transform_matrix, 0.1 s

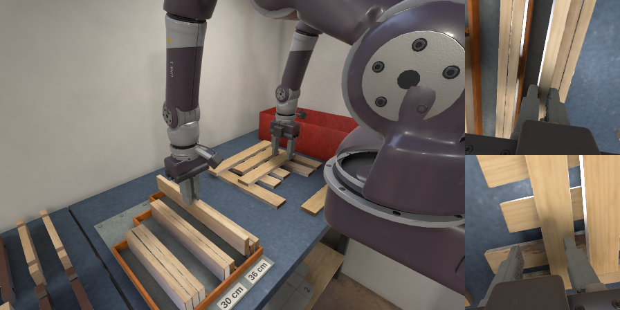R 462 -239 70, 1 0 -100, 100 1 1, 53. L 461 175 92, 1 -1 -100, 0 -100 1, 13. Base. Camera 31 448 456, 64 -63 -44, -71 -71 -2
right matrix: -0.008 1.000 0.008 0.462 1.000 0.008 -0.003 -0.239 -0.003 0.008 -1.000 0.070; gripper: 0.053
left matrix: 1.000 0.002 0.012 0.461 0.003 -1.000 -0.006 0.175 0.012 0.006 -1.000 0.092; gripper: 0.013
base: 0.000 0.000 0.000

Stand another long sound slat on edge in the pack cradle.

right matrix: -0.009 1.000 0.010 0.481 1.000 0.009 -0.003 -0.230 -0.003 0.010 -1.000 0.070
left matrix: 1.000 0.002 0.014 0.462 0.002 -1.000 -0.006 0.175 0.014 0.006 -1.000 0.076; gripper: 0.000
